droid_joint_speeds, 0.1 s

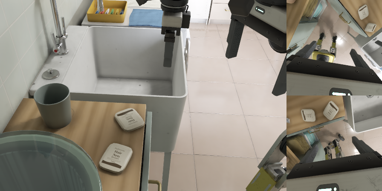R joints 5 111 12 117 -63 91 -119, 329 -365 265, 5 4 -100, -52 -85 -6, 110. L joints 138 1 -95 75 138 -98 75, 335 -64 398, 0 0 -100, 0 -100 0, 110. Torso joints 437. Camera 680 230 668, -33 -70 -63, -91 41 1

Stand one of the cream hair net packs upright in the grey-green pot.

[0.26, -0.23, -0.38, -0.19, -0.22, -0.02, 1.00, 0.00, 0.01, -0.02, 0.01, -0.05, 0.01, -0.03, -0.02, 0.00, -0.011]
